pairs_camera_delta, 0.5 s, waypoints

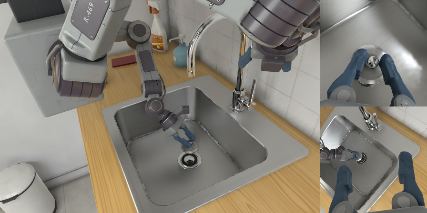R 220 -92 490, 20 24 95, 96 13 -24, 72. L 107 126 847, 72 70 6, -49 57 -66, 19. Camera 712, -11 -80 -59

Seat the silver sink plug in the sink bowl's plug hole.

R: rotation rx=+0.1 ry=+0.0 rz=+0.0 | L: position x=-2 y=+37 z=+21 rotation rx=+0.1 ry=+0.3 rz=+0.1 grip=-19
